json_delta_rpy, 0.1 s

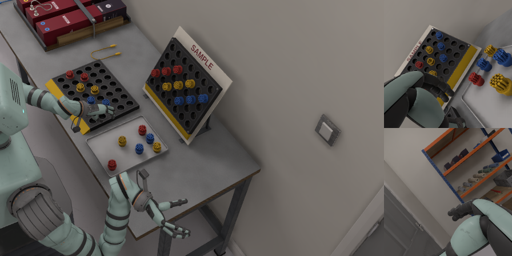R 387 -423 1234, 89 -45 -8, -46 -89 0, 81, tips 13 -10 103, 18 89 104, 3 90 105. L 452 248 907, 41 6 -91, -90 18 -39, 36, tips 12 -14 104, 20 -63 105, 5 -64 105. Base. Camera -73 -952 2491, 40 49 -78, 85 -52 11

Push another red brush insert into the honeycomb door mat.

{"left": {"position": {"x": -9.3, "y": -22.2, "z": -0.4}, "rotation": {"roll": -1.0, "pitch": 1.8, "yaw": -1.6}, "grip": 0.46}}
